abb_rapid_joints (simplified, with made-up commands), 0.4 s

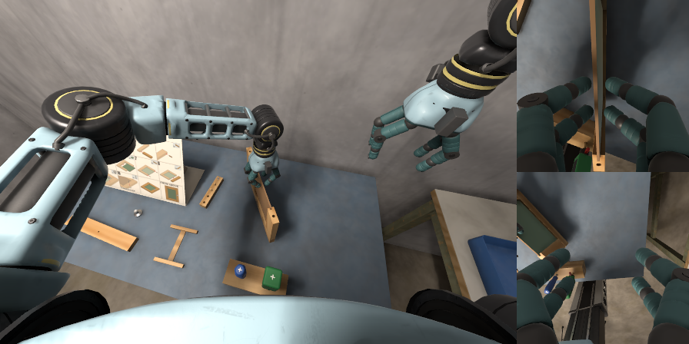R joints 110 72 -81 124 -69 109 -14, 360 -270 449, 0 0 -100, -34 -94 0, 68, tips 19 -42 131, 19 42 131, -19 42 131, -19 -42 131. L joints 93 9 -109 83 -83 74 -2, 453 -15 211, -3 2 -100, 27 -96 -3, 13, tips 19 10 129, 19 -20 129, -19 -19 130, -19 9 129. Torso joints 830. Base. Head 0 55. Camera 127 -2 719, 57 0 -82, 0 -100 0
T_ROB_R: MoveAbsJ [110.1,71.9,-81.4,123.6,-68.9,108.9,-14.3], v10, fine, tool0;
T_ROB_R: g_MoveTo 67.9;
T_ROB_R: Set_thumb [18.7,-41.9,130.7];
T_ROB_R: Set_index [18.6,42.2,131.2];
T_ROB_R: Set_middle [-18.6,42.2,131.1];
T_ROB_R: Set_ring [-18.6,-41.9,130.9];
T_ROB_L: MoveAbsJ [92.7,8.8,-108.6,83.1,-83.4,73.7,-1.5], v10, fine, tool0;
T_ROB_L: g_MoveTo 13.5;
T_ROB_L: Set_thumb [18.5,10.1,128.7];
T_ROB_L: Set_index [18.6,-19.5,129.4];
T_ROB_L: Set_middle [-18.6,-18.7,130.1];
T_ROB_L: Set_ring [-18.6,9.3,129.0];
Set_torso [830.4];
Set_base [0.0,0.0,0.0];
Set_head [-0.1,55.1];

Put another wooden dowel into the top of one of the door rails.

T_ROB_R: MoveAbsJ [110.1,71.7,-81.4,123.6,-68.8,108.9,-14.1], v10, fine, tool0;
T_ROB_R: g_MoveTo 68.3;
T_ROB_R: Set_thumb [18.7,-42.3,130.6];
T_ROB_R: Set_index [18.6,42.8,131.1];
T_ROB_R: Set_middle [-18.6,42.6,131.0];
T_ROB_R: Set_ring [-18.6,-42.4,130.9];
T_ROB_L: MoveAbsJ [98.0,21.7,-106.6,91.9,-81.5,77.5,-13.0], v150, fine, tool0;
T_ROB_L: g_MoveTo 24.2;
T_ROB_L: Set_thumb [18.5,19.9,130.9];
T_ROB_L: Set_index [18.6,-20.1,131.1];
T_ROB_L: Set_middle [-18.6,-20.7,131.2];
T_ROB_L: Set_ring [-18.6,21.1,130.3];
Set_head [0.1,55.1];
